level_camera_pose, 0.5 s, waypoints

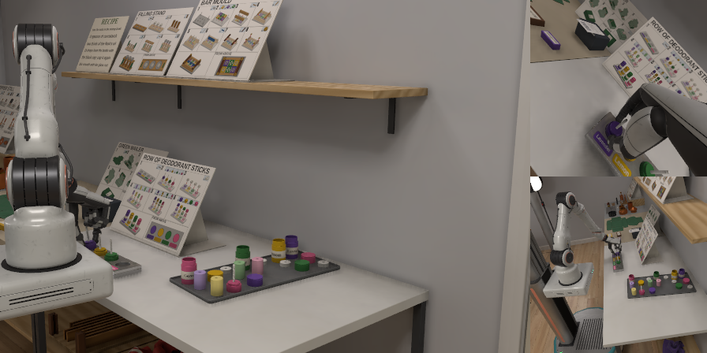R -542 575 1938, 7 100 0, 49 -4 87, 20, tips 21 38 176, 21 94 178, 9 64 89, -15 61 79, -31 59 72. Base. Camera 626, 0 19 98, 100 -1 0
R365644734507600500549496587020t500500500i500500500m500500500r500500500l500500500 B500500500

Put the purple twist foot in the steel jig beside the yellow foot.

R366645734495600508550496587004t501511497i502489497m500499501r500501500l501500500 B501500500
